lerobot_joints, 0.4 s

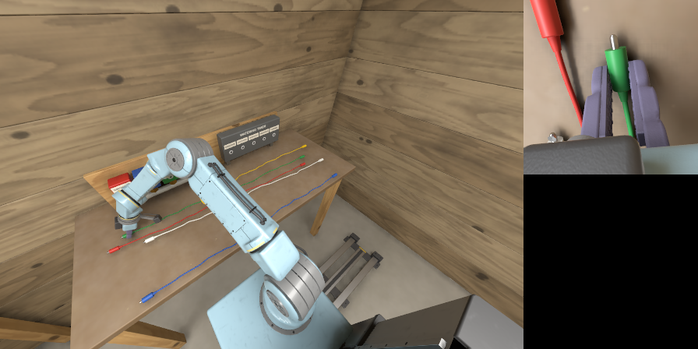R joints -8 57 34 86 -20 34 -62, 589 358 15, 3 44 -90, 100 -6 0, 13. Torso joints 493. Base. Camera 6 135 665, 58 -43 -69, -60 -80 0
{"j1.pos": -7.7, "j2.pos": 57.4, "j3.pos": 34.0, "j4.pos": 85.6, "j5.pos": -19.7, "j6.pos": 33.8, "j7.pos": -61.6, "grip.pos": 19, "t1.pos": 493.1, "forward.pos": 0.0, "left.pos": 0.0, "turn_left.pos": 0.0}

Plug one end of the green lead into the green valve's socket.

{"j1.pos": -6.9, "j2.pos": 53.7, "j3.pos": 33.4, "j4.pos": 87.3, "j5.pos": -18.2, "j6.pos": 34.2, "j7.pos": -58.7, "grip.pos": 0, "t1.pos": 493.1, "forward.pos": 0.0, "left.pos": 0.1, "turn_left.pos": 0.0}
